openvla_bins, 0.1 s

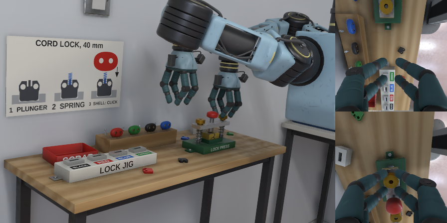R 181 3 1353, -9 98 19, 63 21 -75, 12, tips 18 -14 131, 19 14 131, -19 14 131, -19 -14 131. L 29 -35 1167, -9 98 19, 71 20 -68, 14, tips 19 15 131, 19 -15 131, -19 -15 131, -19 15 131. Base. Camera 360, 9 -98 -19

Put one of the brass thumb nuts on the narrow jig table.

128 129 128 124 173 137 27 128 128 128 128 128 128 128 128 128 128 128 128 128 128 128 128 128 128 33 128 128 128 128 128 128 128 128 128 128 128 128 128 128 128
